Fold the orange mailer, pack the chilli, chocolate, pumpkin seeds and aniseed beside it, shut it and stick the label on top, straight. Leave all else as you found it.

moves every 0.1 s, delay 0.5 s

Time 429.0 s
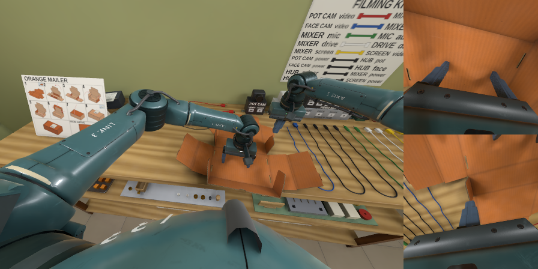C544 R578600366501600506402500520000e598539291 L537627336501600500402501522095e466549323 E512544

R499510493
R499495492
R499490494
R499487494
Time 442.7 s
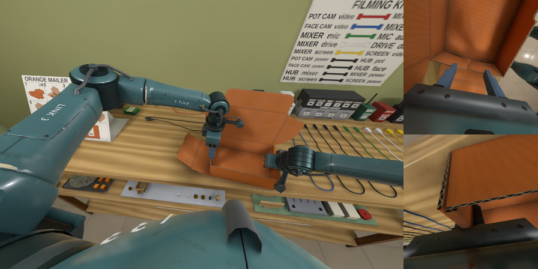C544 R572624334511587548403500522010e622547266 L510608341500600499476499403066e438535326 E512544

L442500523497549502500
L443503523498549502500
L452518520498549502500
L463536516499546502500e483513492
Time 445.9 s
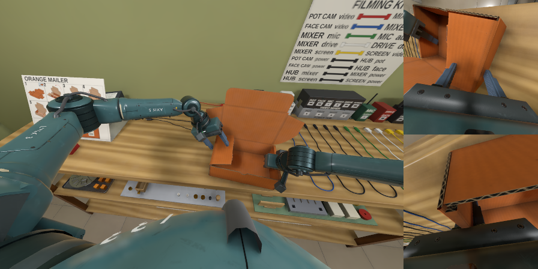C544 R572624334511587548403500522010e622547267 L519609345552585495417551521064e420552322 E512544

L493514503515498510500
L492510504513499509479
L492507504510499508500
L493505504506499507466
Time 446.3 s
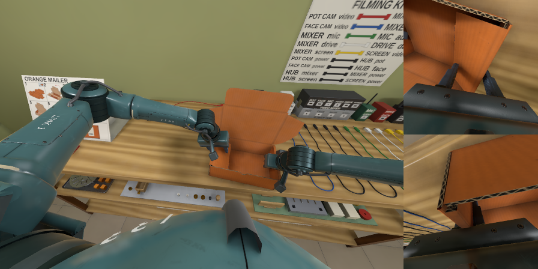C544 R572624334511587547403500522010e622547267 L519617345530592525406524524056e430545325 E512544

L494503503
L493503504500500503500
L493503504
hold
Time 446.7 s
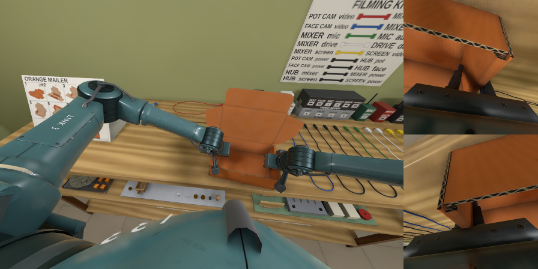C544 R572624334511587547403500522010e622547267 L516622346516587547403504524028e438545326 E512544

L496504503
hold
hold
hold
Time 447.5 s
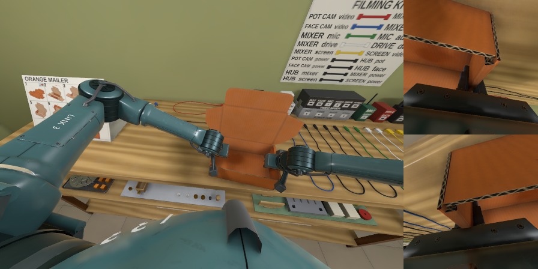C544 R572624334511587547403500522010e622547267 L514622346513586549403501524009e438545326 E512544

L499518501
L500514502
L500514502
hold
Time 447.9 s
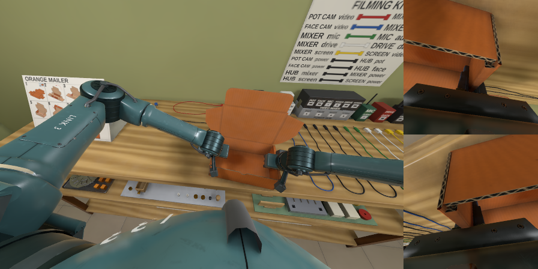C544 R572624334511587547403500522010e622547267 L514623347513586550403501524009e438545327 E512544

hold
hold
R502505502 L500507502
R502499502502500500520 L499501501
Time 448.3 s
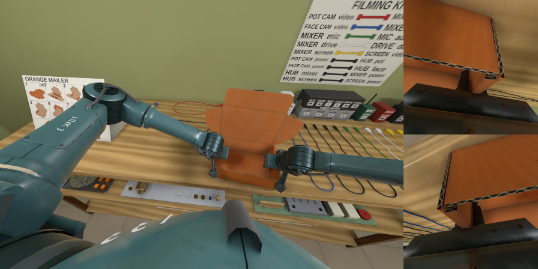C544 R572624334511587547403500522010e622547267 L514625347512587548403501524009e439546327 E512544

R502495501 L499500500
R502490501
R499483498 L500501500
R498478495
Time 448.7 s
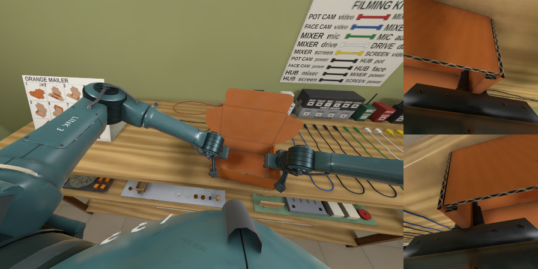C544 R572624334511587547403500522010e622547267 L514625346512587548403501524009e439546327 E512544

R498475494
R499474495 L499501501
R499475496 L496501502
R499475495 L490501503
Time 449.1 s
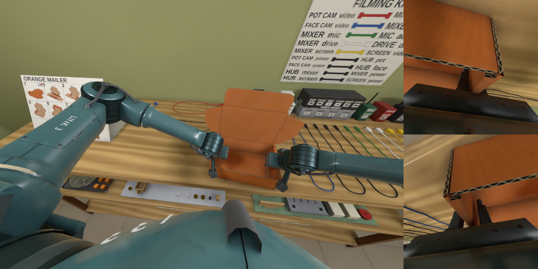C544 R572620333511587549403500522030e623545264 L513624345512587548403500524009e438546326 E512544

R502476493e503486492 L481501505501499500500
R505477491499500500500 L473501507501498500500
R510481488493500501500 L465501509500497500500
R513485485486500503500 L459502511500496501500
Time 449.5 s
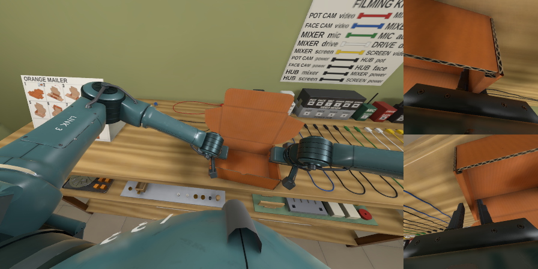C544 R571609330511587549402500522030e625540261 L512624346512587548403500524009e437546326 E512544

R515488484483501504500 L455501512501496501500
R516489483483501504500 L453501513501496500500
R517490482483501504500 L454501512501496500500
R517491482483501504500 L457501511501497501500
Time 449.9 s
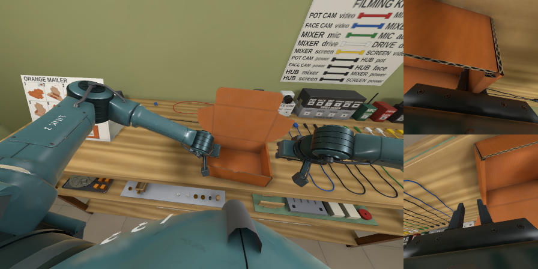C544 R573600327511587547402500522030e626536258 L504624348511587548402501522009e431545325 E512544

R517491482483500503500 L462501510501497501500
R515491483484500503500 L468501509
R509494490489500502500 L478501506500498500500
L486501504e492497495
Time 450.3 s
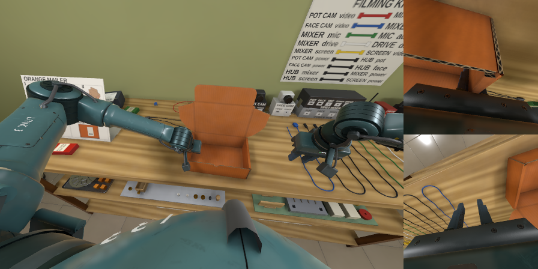C544 R580594319505597525403500523030e628532252 L485624353508587549401501516009e415543320 E512544

Le498496499
L498501501501500501520
L499500501
L500499501
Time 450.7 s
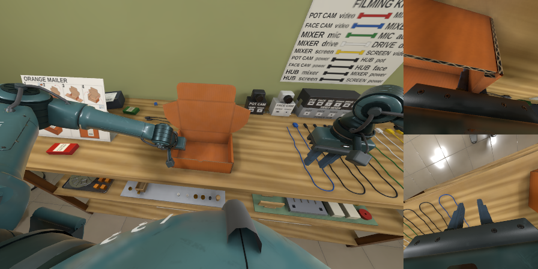C544 R586590312500600502403500523030e629531249 L470624356506587549401501512009e402542314 E512544

hold
hold
hold
hold
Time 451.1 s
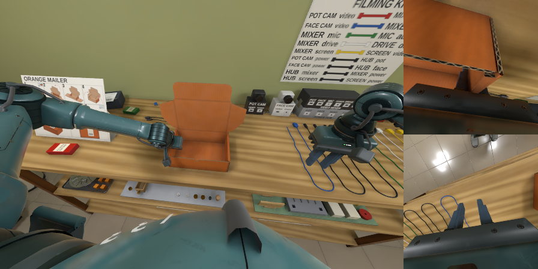C544 R586590312500600500403500523030e629531250 L467624357506587550401500511022e400540313 E512544

hold
R500500499
R500499498
R500499499
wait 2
L500474498495486500500
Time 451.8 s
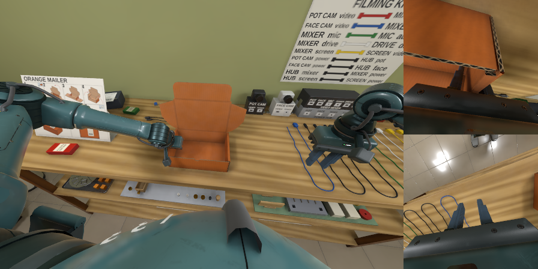C544 R586590312500600500403500523030e629531250 L467624357505587550401500511029e400540313 E512544

L498449495490472499500
L494440489489467498500
L484448483489466498500
L469466475489466496500
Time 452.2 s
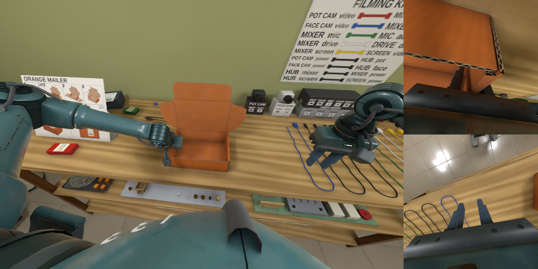C544 R586590311500600500403500523030e629531250 L467624357505587550401500511029e400540313 E512544

L456484467489466495540e469495475
L450495464490466494540e460502466
L449498463491466492540e458508458
L449499463492466491540
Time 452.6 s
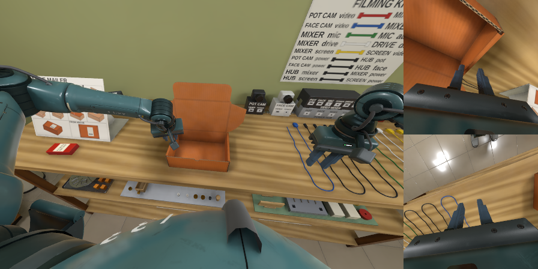C544 R586590311500600500403500523030e629531250 L465604354491592537404501473029e401533313 E512544

L449500463493466491532
L449500463494466490500
L449500463495468490500
L449500463497479494500
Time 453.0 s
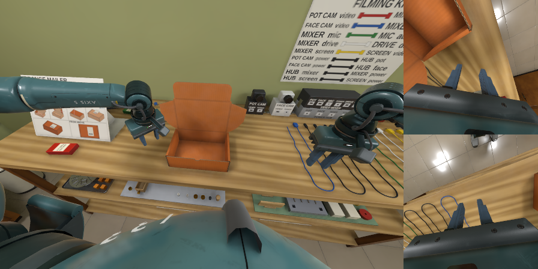C544 R586590311500600500403500523030e629531250 L447598340486598516428501431045e390530303 E512544

L449500464499492498500
L449500464499498500500
L449500464499500500500e504524436
L450500464
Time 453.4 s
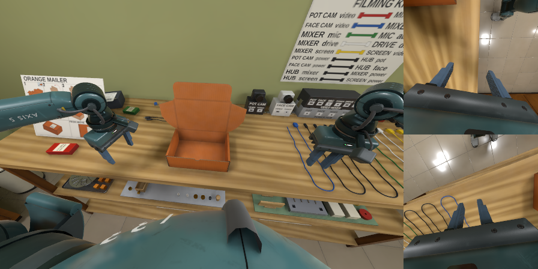C544 R586590311500600500403500523030e629531249 L425597325496600502470501405081e372538278 E512544

L450501463e512505442
L449501463e514494447
L448500463e515487455
L448499464e516491461
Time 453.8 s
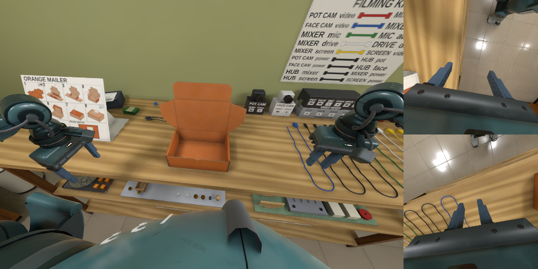C544 R586590311500600500403500523030e629531250 L403597310500600500483500401082e367548247 E512544

L453499467499500500500e514497471
L471500479
hold
L499500500
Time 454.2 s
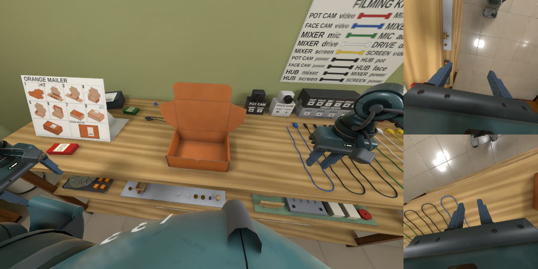C544 R586590311500600500403500523030e629531250 L382598294500600500483501402082e372552222 E512544

hold
hold
hold
B500502497
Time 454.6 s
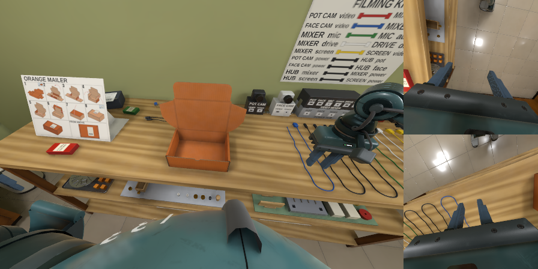C544 R586590311500600500403500523030e629531250 L366597283501600500483500402082e378549209 E512544

B501506490
B503512479
B504519469
B505525460
B506530453
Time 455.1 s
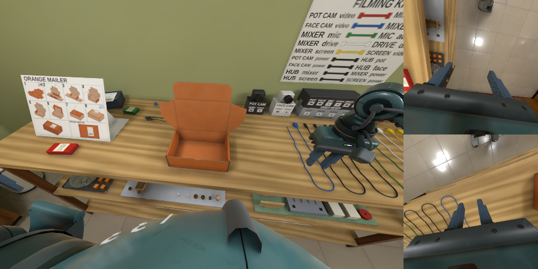C544 R586590311500600500403500523030e629531250 L366597283500600500483500402082e378549209 E512544

B507532448
B507534445
B507534444
B507533446
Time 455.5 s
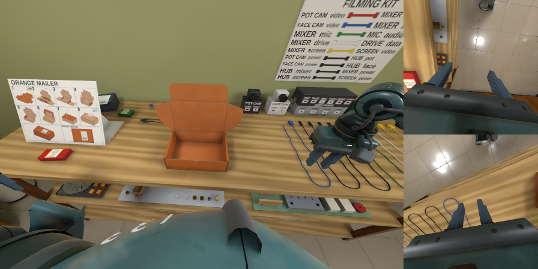C544 R586590311500600500403500523030e629531250 L366597283500600500483500402082e377549209 E512544

B507530450
B506526456
B504522464
B503516474
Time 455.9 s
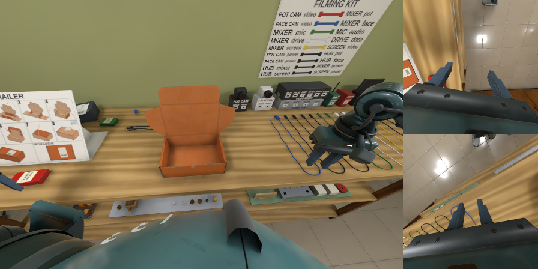C544 R586590311500600500403500523030e629531249 L366597283500600500483500402082e378549209 E512544

B501509484
hold
hold
hold
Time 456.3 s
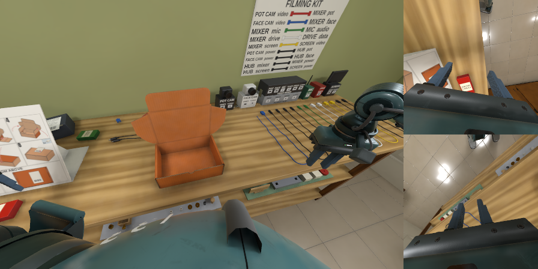C544 R587590311500600500403500523030e629531249 L366597283500600499483500402082e378549209 E512544

hold
hold
hold
L480502494
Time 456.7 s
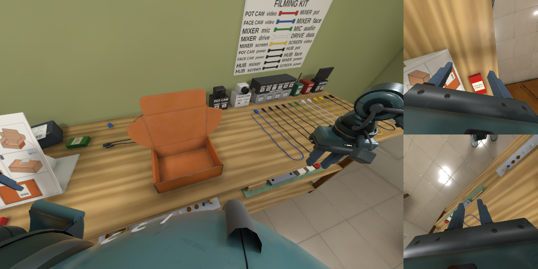C544 R586590311500600500403500523030e629531250 L366597283500600499483500402082e378549209 E512544

L459503487500498500500e502499496
L451504484500490500500e501502499
L452504485500482500500e499502502
L452505486500476501500e496500507
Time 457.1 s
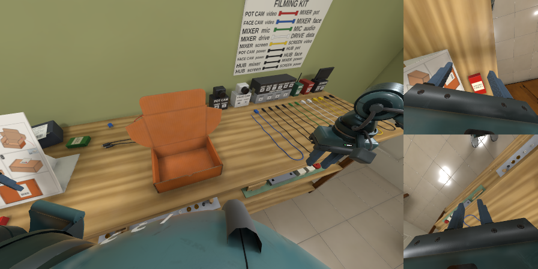C544 R586590311500600500403500523030e629531250 L366597283500600500483500402082e378549209 E512544

L454508486500473501500e495501509
L466522489500473501500e497506507
L480534494500475501500e499510505
L492528498500485501500e500510503
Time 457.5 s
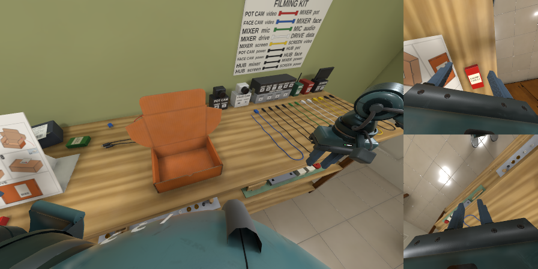C544 R586590311500600500403500523030e629531250 L352598279500600500489500401082e378549209 E512544

L498514499500495501500e500505501
L500505499
L500501500
hold
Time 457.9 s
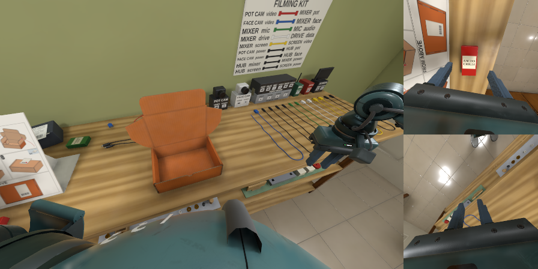C544 R586590311500600500403500523030e629531250 L334603273501600500526500403082e377550212 E512544

hold
L498513500
L497526500
L497531500
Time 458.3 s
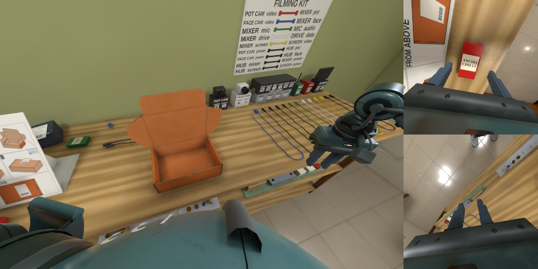C544 R586590311500600500403500523030e629531250 L331611272500600500539500408082e377553212 E512544

L499529500e501510503
L500521500e501511503
L500513500
L500506500
hold
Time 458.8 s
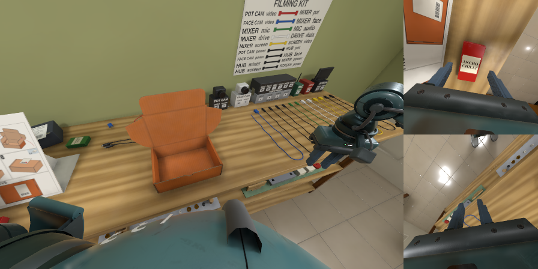C544 R586590311500600500403500523030e629531250 L331616272500600500539500408082e376554213 E512544

hold
L500500500500500500464
hold
hold
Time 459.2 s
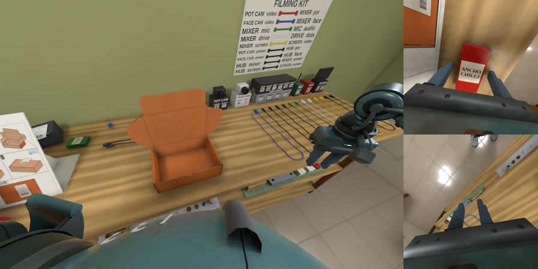C544 R586590311500600500403500523030e629531250 L330626273500600500539500408082e376558215 E512544

hold
hold
hold
hold
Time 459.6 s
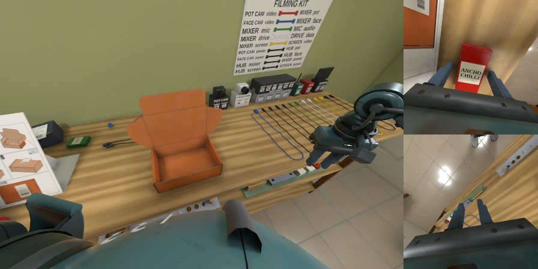C544 R586590311500600500403500523030e629531250 L330627273500600500539500408078e376558215 E512544

hold
L500474500
L501449501500501500490e500483493
L507440502500503500500e501483492
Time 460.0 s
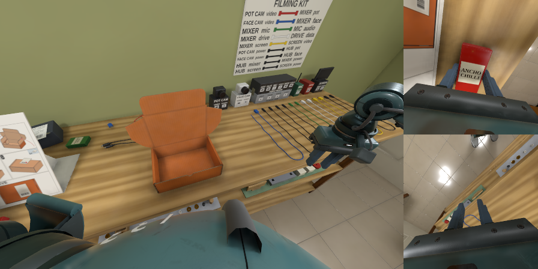C544 R586590311500600500403500523030e629531250 L330627273500600500539500408053e376558215 E512544

L515446506500506500500e500485495
L531464512499513499500e501490495
L547482519499520499500e502496495
L556493522500523499500e502500496
L558498522500523499500e500501500
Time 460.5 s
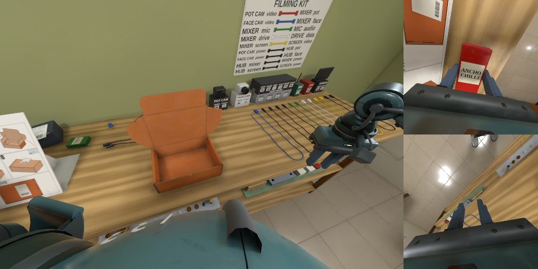C544 R586590311500600500403500523030e629531250 L331613273500600500537501407053e376554213 E512544

L558500522500523499500e497501506
L557500523500523499500e494500511
L557500523500523499500e491498518
L558500523500524499500e489498523
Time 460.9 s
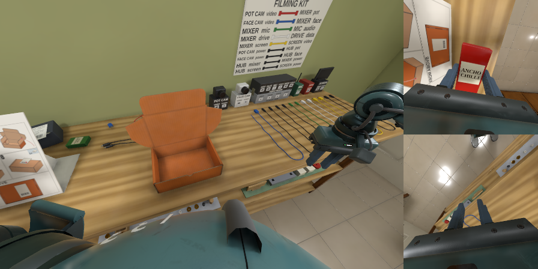C544 R586590311500600500403500523030e629531250 L346599279499600500516500401053e377550211 E512544

L558500523500524499500e487497529
L557500523500523499500e486496536
L558500523500523499500e486494545
L558499523501523499500e489493553
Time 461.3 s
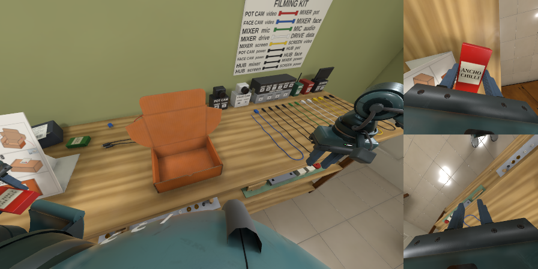C544 R586589311500600500403500523030e629531250 L371599288499600500482500402053e376550213 E512544

L557499523500523499500e492491561
L557499523500523499500e497490567
L558500523500523500500
L557500523501523500500
